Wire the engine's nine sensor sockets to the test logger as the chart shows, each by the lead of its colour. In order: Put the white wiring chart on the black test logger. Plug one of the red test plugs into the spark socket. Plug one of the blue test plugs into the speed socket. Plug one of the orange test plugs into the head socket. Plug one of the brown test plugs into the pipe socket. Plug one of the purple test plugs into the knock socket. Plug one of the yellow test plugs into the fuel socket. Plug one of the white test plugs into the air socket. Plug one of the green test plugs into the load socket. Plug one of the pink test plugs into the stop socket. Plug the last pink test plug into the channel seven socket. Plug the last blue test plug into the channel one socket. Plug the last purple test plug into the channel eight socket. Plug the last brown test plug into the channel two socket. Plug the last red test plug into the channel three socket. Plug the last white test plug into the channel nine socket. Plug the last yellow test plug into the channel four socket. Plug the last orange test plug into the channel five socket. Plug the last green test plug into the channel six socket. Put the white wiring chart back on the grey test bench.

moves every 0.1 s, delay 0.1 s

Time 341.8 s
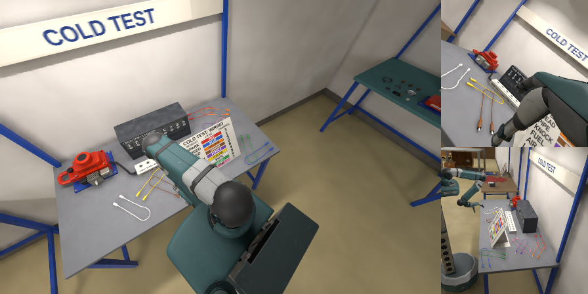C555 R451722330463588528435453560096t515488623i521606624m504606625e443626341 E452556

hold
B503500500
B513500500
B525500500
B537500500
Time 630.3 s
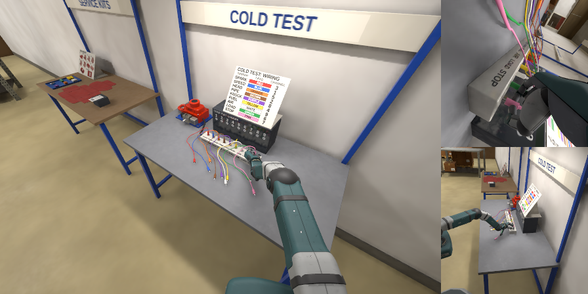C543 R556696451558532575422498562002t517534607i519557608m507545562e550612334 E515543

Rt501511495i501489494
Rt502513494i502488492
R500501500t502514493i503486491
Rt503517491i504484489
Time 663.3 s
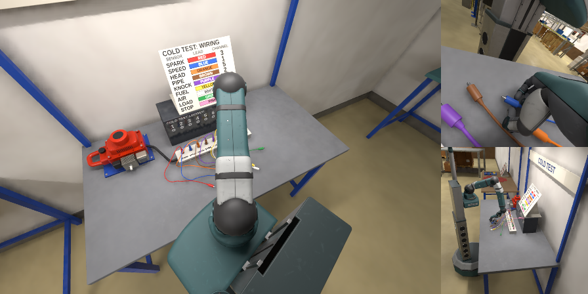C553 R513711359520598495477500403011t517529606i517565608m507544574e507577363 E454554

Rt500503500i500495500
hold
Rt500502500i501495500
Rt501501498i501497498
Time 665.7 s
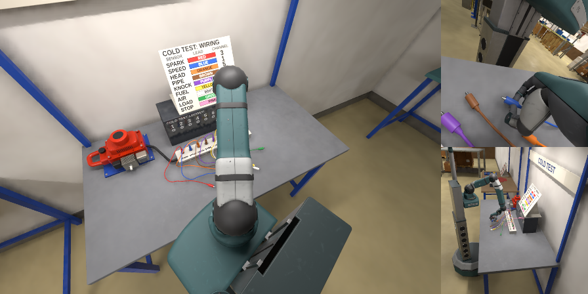C553 R513703359520598495477500403001t518535606i519557607m507544563e507570359 E454554

R498470502501503496500
R494464504502507493500
R490464508505512488500
R487466511507517483500
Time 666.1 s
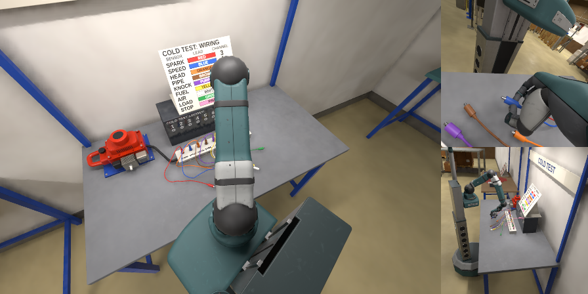C553 R512690361527596497470505405001t518535606i519557607m507544563e506561353 E454554

R485469512507521482500
R485472513507522483500
R486474513508523484500
R487476512508523485500
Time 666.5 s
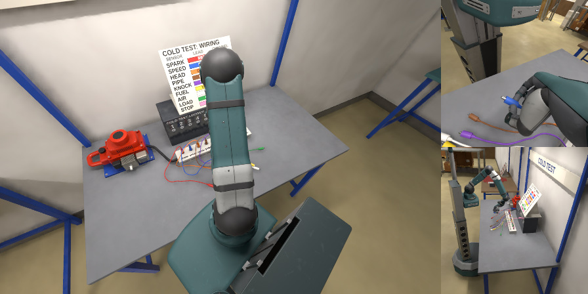C553 R506676366550586495447526419001t518535606i519557607m507544563e501552345 E454554

R487478512508524486500
R487480513508524487500
R487483513509525487500
R487485512509526488500
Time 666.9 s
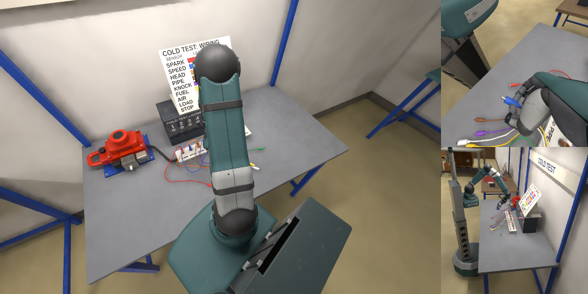C553 R500666371564575485431548446001t518535606i519557607m507544563e498548340 E454554

R487486512509526489500
R487488512508526489500
R487491512508527490500
R486492511509528491500
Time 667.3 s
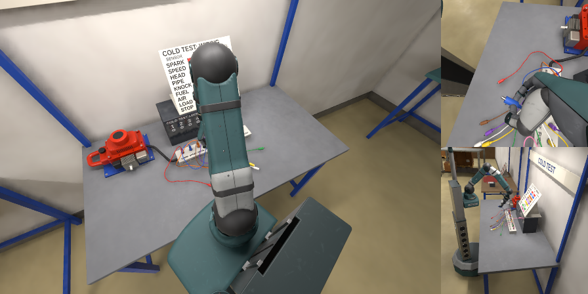C553 R494660375567567468426565482001t517535606i519557607m507544563e497547338 E454554

R486493511509528491500
R487495511508529492500
R487497511508529493500
R486498510508529493500
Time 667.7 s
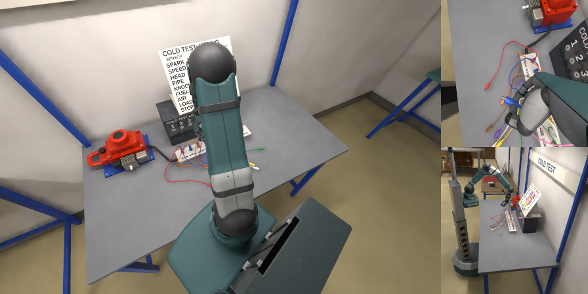C553 R489658379559564452434573516001t517535606i519557607m507544563e496546337 E454554

R486498510508529494500
R486499509508529495500
R487500509508529495500
R487500508508530496500
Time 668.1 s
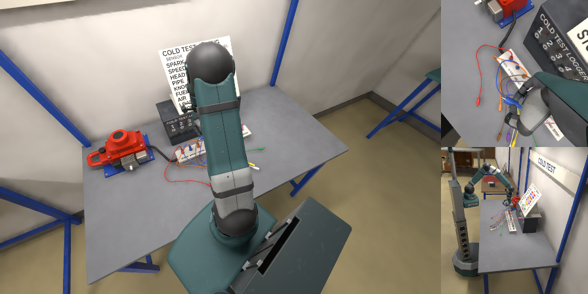C553 R482657382541566437455575549001t517535606i519557607m507544563e495546337 E454554

R486500508508530497500
R485501507507530497500
R485501507507530498500
R485501507507530499500
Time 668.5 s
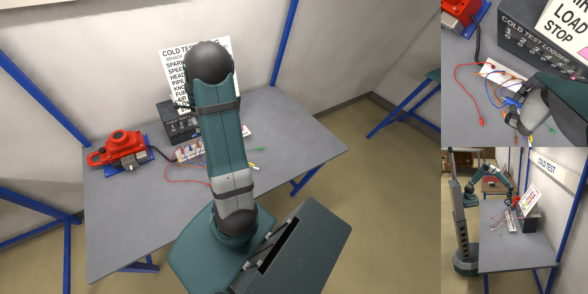C553 R473658386511572432491569572001t518535606i519557607m507544563e494545335 E454554

R485502505507529500500
R485503504506529500500
R484503504506529501500
R483504503506529502500
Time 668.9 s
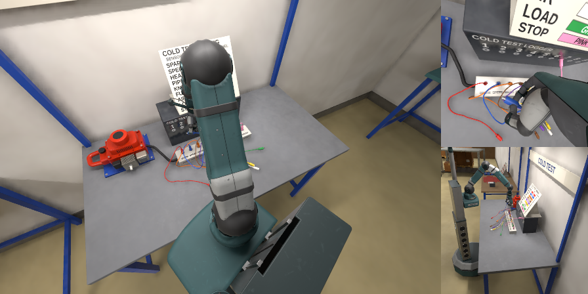C553 R466659389483578440524562575001t517535606i519557607m507544563e493544333 E454554

R483505502506529503500
R482505502505528503500
R481506502505528504500
R481507501505528505500
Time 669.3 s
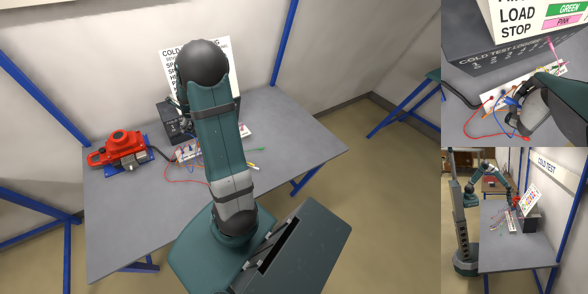C553 R457661391458581460551558563001t518535606i519557607m507544563e492542330 E454554

R480508501505529506500
R480510502504529507500
R479518505503526507500
R479526510502521506500
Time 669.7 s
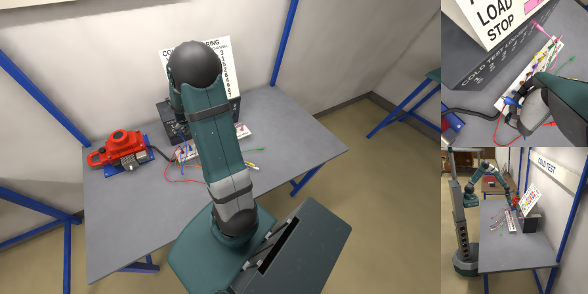C553 R448665392440579487569560542001t518535606i519557607m507544563e488543329 E454554

R483531517502513504500
R487532521501505502500
R490524520
R492514517
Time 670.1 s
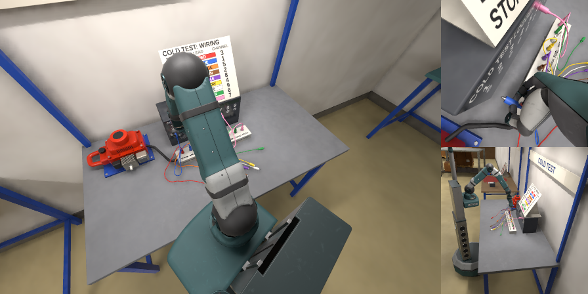C553 R440678400435576498572563531001t518535606i519557607m507544563e482551338 E454554

R496505510
hold
hold
R500500500
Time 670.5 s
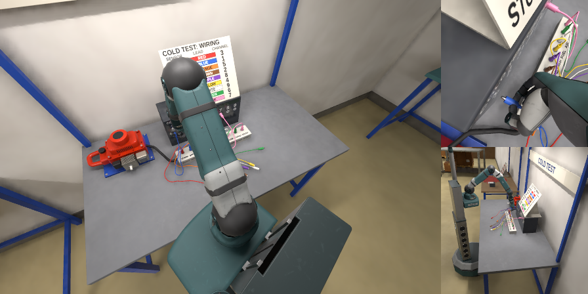C553 R439680404435576498571562531001t518535606i519557607m507544563e480556342 E454554

hold
R500499501501500501500
R500498503502500501500
R499498504
R498499504
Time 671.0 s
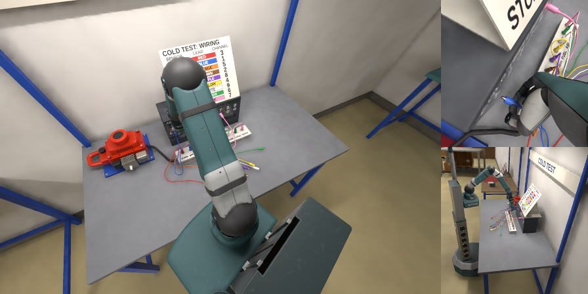C553 R439680405434575500571563533001t518535606i519557607m507544563e480556342 E454554

R498500504
R498500505
R498500504t502514493i503485490m500501499
R499500503
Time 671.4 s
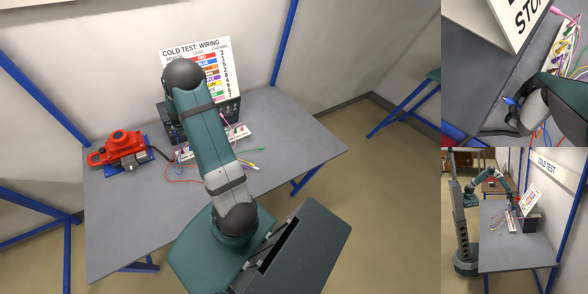C553 R438680406434575499571563533001t517535606i519557607m507544563e480556342 E454554

R499500503
hold
hold
hold
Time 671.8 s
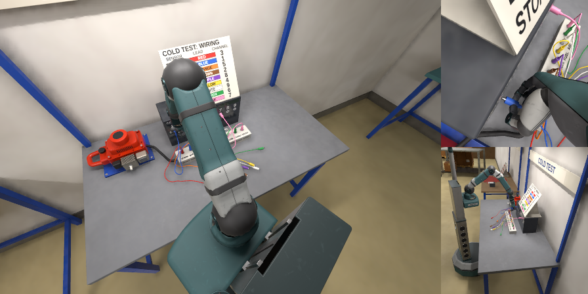C553 R438680407434575499571563532001t517535606i519557607m507545562e479557343 E454554

R498499502
R498498502
R498497503
R497497504
R497497505
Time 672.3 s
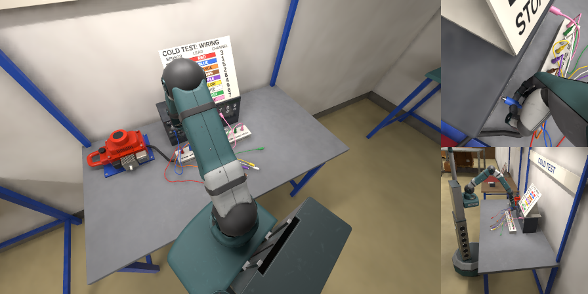C553 R438680407434575499571563532001t517535606i519557607m507545562e479557343 E454554

R496498506
R495498507
R494498508
R494498509t505514493
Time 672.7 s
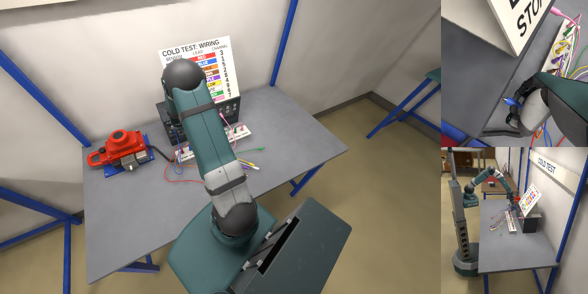C553 R437679407434575499571563532000t515536605i519557607m507545562e479557343 E454554

R494498509
R494498510t505513493
R493498511
R493498512
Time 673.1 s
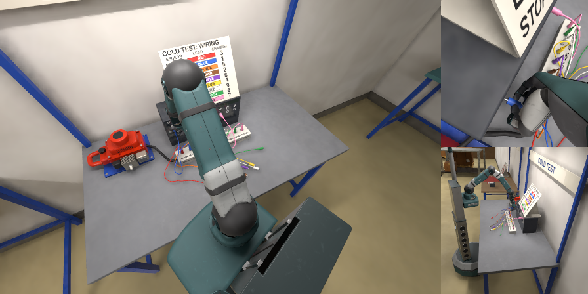C553 R436679408434575500571563532000t514536604i519557607m507545562e478557344 E454554

hold
Ri502487493
hold
hold
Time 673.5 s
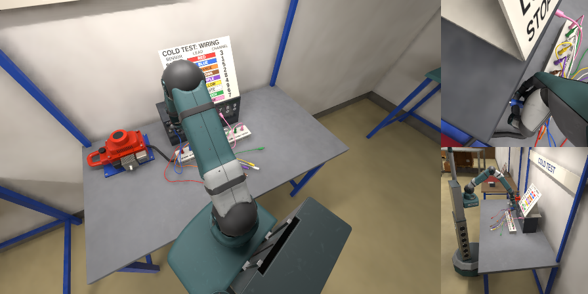C553 R436679409434575500571563532000t513537604i519556607m507545562e478558344 E454554

hold
R497499502i503486491
R499499500
R500499497
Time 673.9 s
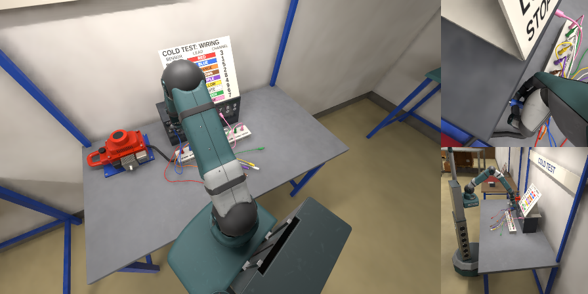C553 R436679409434575500571563532000t514536604i519557607m507545562e479558344 E454554

R502499495
R503500493
R504500493
hold
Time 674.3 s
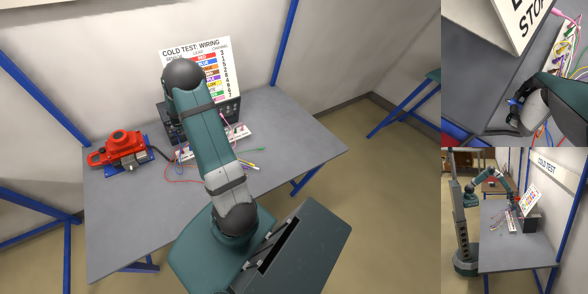C553 R437679407434575500571563533001t516536605i519557607m507545562e479556342 E454554

hold
R500500500
hold
R500500500
R500501503500504501500
R499503505501507502500
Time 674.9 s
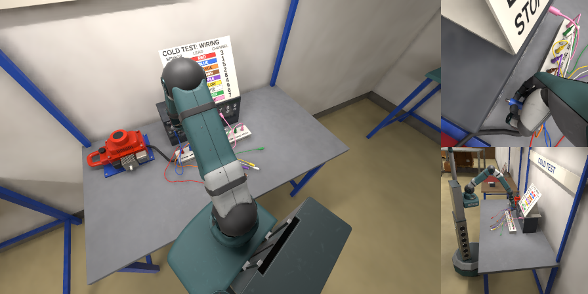C553 R438679406434575500571563533001t516536605i519557607m507545562e480556342 E454554

R498503506501505502500
R498501505
R498500504500501500500
R499500503
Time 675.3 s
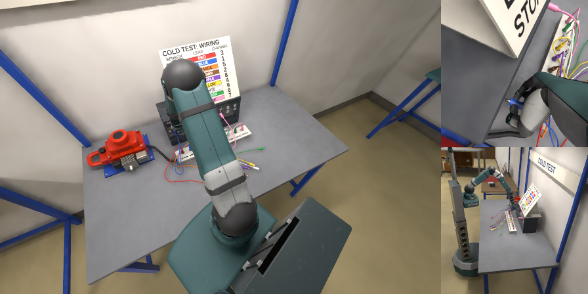C553 R437680408432574505572564528001t516536605i519557607m507545562e479557343 E454554

hold
Rt502514493i503485490
hold
hold
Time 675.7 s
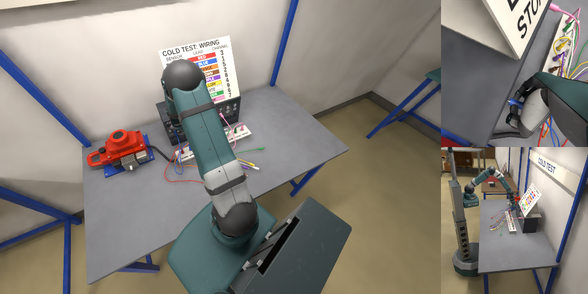C553 R436680409432574505572564528001t516536605i519557607m507545562e479558343 E454554

hold
hold
R499499501
R498499502
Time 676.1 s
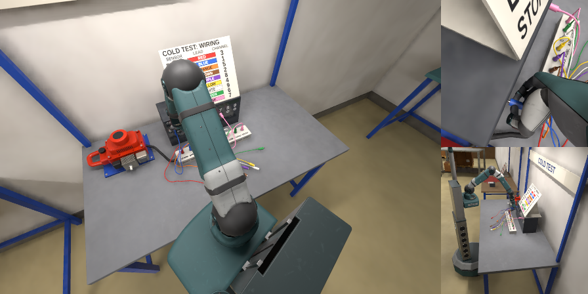C553 R436680409432574505572564528001t515536605i519557607m507545562e479558343 E454554

R498499503
R497499504
R496499504500499500500
R496499504
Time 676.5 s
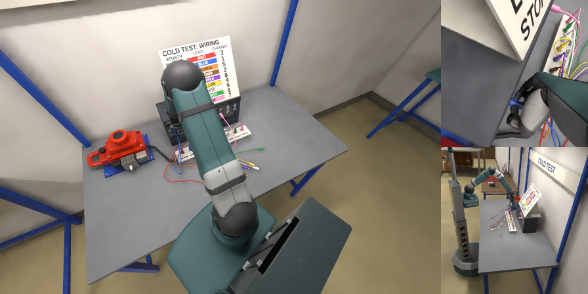C553 R436680410432574505572564528000t514536605i518557607m507545562e479558343 E454554

R495498505
R495498506
R494499506
R495499506
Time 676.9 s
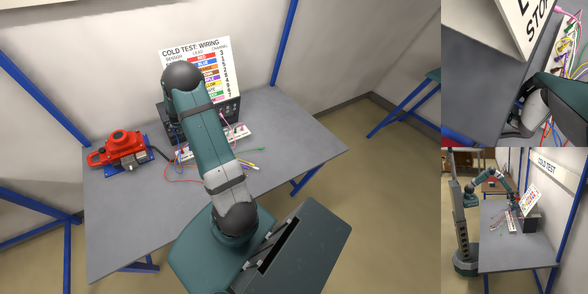C553 R435680411433574504572564528000t515536604i518558608m507545562e478559344 E454554

hold
hold
R498498502t502510495i502487493
R499498500t501503499i501495498
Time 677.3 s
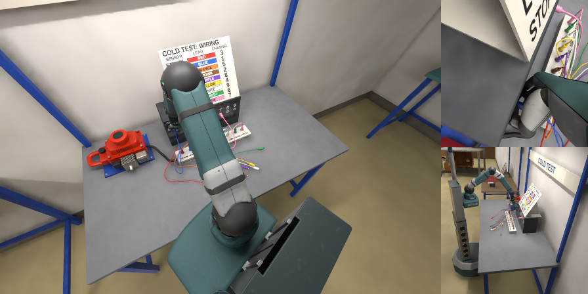C553 R435680411433574504572564528000t514536604i519558607m507545562e478559344 E454554

R499498501t499499500i498500500
R499496503t498497500i494503499
R506493498501500500500t499495500i498504499
R513485494500501500500t501492501i498507499m500499505
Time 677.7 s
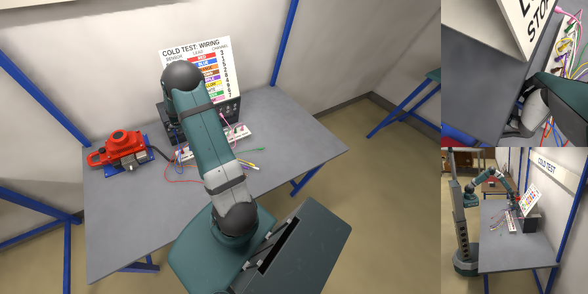C553 R435679410432574505572564528004t514534605i518561608m507545562e478558343 E454554

R518472491500502500500t502494501i498507499m500498507
R520464491500500499500i499504500m500498508
R524464494498492496500t502499501i500500501m500500506
R528471498496483493500i500499501m499500505
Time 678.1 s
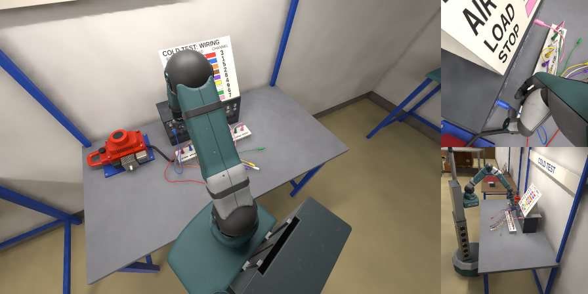C553 R443667407433574505572563528013t516527606i517568607m507543570e484550337 E454554

R530482501495476492500i500499500
R530491502495473492500m500500502
R530495503494472493500
R529495502493472494500
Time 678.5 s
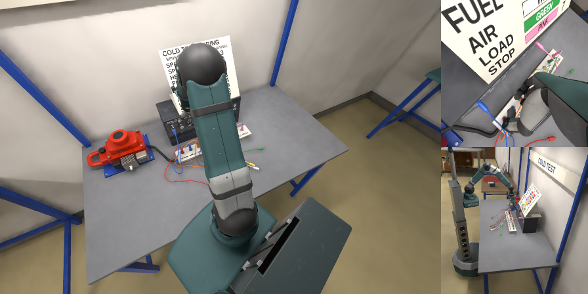C553 R456660406445581478566558548013t517527607i517567608m506543574e491546335 E454554

R528496502493472495500
R526497500493472496500
R525498499493472498500
R525498499493471499500
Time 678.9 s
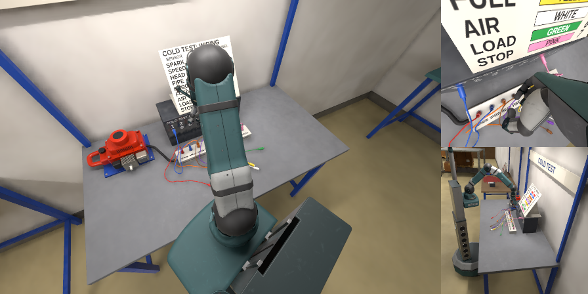C553 R469658405466580451545560566013t517527607i517567608m507543574e495548339 E454554

R525498498492471500500
R524499496492471501500
R523500495492471502500
R523500494491470503500
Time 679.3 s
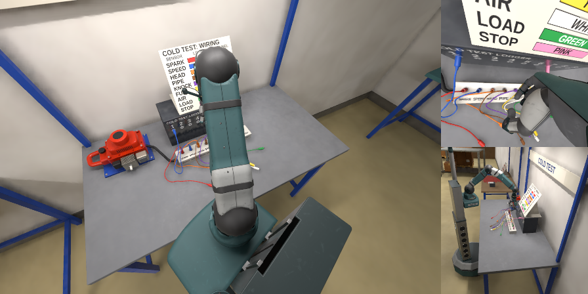C553 R480658403491574433515568572013t517527607i517567608m507543574e498551343 E454554

R523500494491470504500
R523500493491470505500
R522500492492471506500
R521501491492471507500
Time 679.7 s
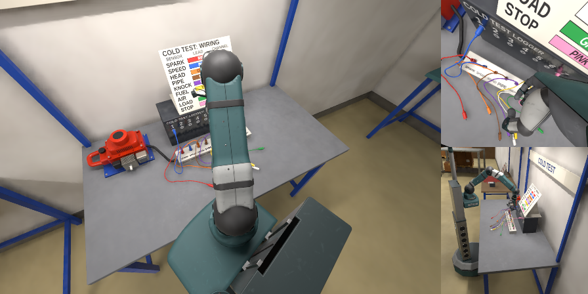C553 R492657400519565426480576562013t517527607i517567608m507543574e501554347 E454554

R521502491491472508500
R521503491491472509500
R521504490491471510500
R520506488491472511500
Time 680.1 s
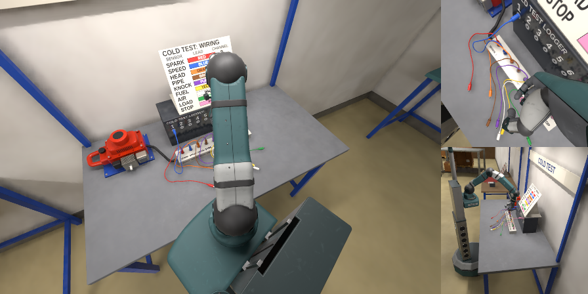C553 R502658397542560432449578537013t517527607i517567608m507543574e503557349 E454554

R520507488492473512500
R520509488492473513500
R520511487492474513500
R519513487492475514500
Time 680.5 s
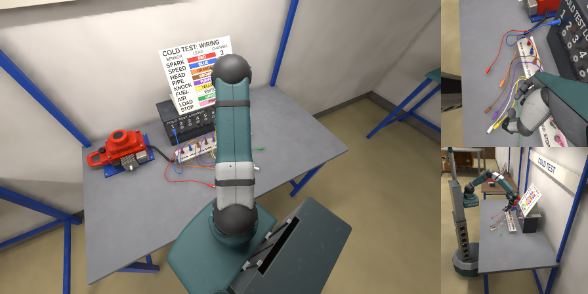C553 R512662392556561445427569502013t517527607i517567608m507543574e507559351 E454554

R518515487492475515500
R518517486493476516500
R518520486493477516500
R518522486493478517500
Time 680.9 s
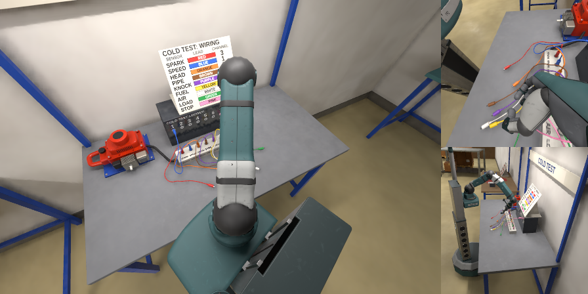C553 R519668387559568457420552471013t517527607i517567608m507543574e510561353 E454554

R518524485494478518500
R518526485495479520500
R519528484495480521500
R519529485495481521500
